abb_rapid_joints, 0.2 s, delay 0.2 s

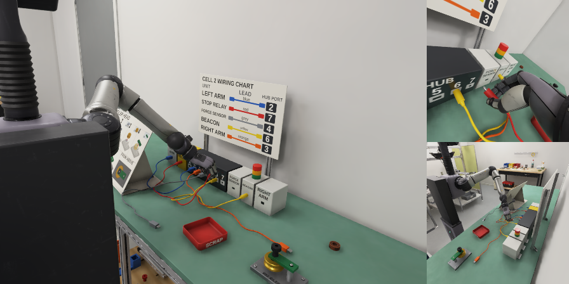R joints 112 20 -60 112 -1 -4 116, 152 -599 98, 8 -37 -93, -87 -47 11, 10, tips 13 28 104, 17 50 105, 3 49 105, -11 44 102. Torso joints 822. Base. Camera -658 47 585, 74 -60 -32, -62 -79 4
MoveAbsJ [112.4,19.5,-60.0,112.4,-1.5,-4.2,115.8], vmax, fine, tool0;
g_MoveTo 9.6;
Set_thumb [13.3,27.7,104.3];
Set_index [17.2,50.4,105.3];
Set_middle [3.3,49.3,105.4];
Set_ring [-10.6,44.1,102.2];
Set_torso [821.9];
Set_base [0.0,0.0,0.0];

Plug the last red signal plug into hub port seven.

MoveAbsJ [110.3,17.7,-59.8,112.4,2.0,-5.5,119.3], vmax, fine, tool0;
g_MoveTo 0.0;
Set_thumb [14.1,44.0,98.6];
Set_index [16.9,40.7,102.0];
Set_middle [3.6,44.1,103.2];
Set_ring [-10.3,42.3,101.5];
Set_base [0.1,-0.3,0.0];
